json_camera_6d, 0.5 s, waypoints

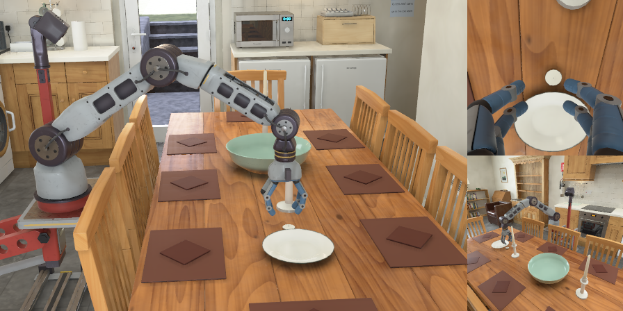R 146 152 1594, 1 95 32, 99 -5 11, 56, tips 18 -36 146, 18 36 147, -18 36 147, -18 -36 147. Base. Camera 741, -2 -95 -32
{"arm": {"position": [0.146, 0.152, 1.594], "rotation": [-0.121, -0.315, 0.941, 0.993, -0.045, 0.112], "gripper": 0.056, "thumb": [0.018, -0.036, 0.146], "index": [0.018, 0.036, 0.147], "middle": [-0.018, 0.036, 0.147], "ring": [-0.018, -0.036, 0.147]}, "base": [0.000, 0.000, 0.000]}

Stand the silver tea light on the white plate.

{"arm": {"position": [0.157, 0.180, 1.609], "rotation": [-0.081, -0.316, 0.945, 0.997, -0.041, 0.072], "gripper": 0.056, "thumb": [0.018, -0.036, 0.146], "index": [0.018, 0.036, 0.147], "middle": [-0.018, 0.036, 0.147], "ring": [-0.018, -0.036, 0.147]}, "base": [0.000, 0.000, 0.000]}
